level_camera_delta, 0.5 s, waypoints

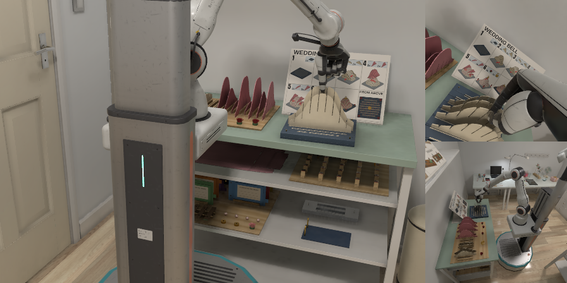R 429 425 1760, 3 100 8, 40 -9 91, 0, tips 22 56 176, 24 74 178, 9 64 89, -15 61 80, -31 59 73. Base. Camera 1372, 1 35 94, 100 -2 0

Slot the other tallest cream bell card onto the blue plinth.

R501506499504500500500t501510497i502490496m500499500r500500500l501500501 B500500500
